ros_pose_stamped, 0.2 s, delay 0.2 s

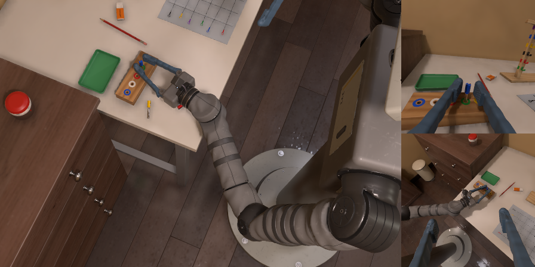R 374 -199 1208, 44 41 -80, 65 -76 -3, 124. L 636 -125 865, 91 -41 -10, -41 -91 -1, 23. Camera 349 472 2210, 5 -31 -95, -97 -25 3
right_pose: {position: {x: 0.3739, y: -0.1990, z: 1.2078}, orientation: {x: -0.890, y: -0.325, z: -0.294, w: 0.125}}
right_gripper: {position: 0.1240}
left_pose: {position: {x: 0.6363, y: -0.1248, z: 0.8650}, orientation: {x: 0.723, y: -0.161, z: 0.658, w: 0.136}}
left_gripper: {position: 0.0234}

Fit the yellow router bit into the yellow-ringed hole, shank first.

left_pose: {position: {x: 0.6158, y: -0.1153, z: 0.8865}, orientation: {x: 0.723, y: -0.161, z: 0.658, w: 0.136}}
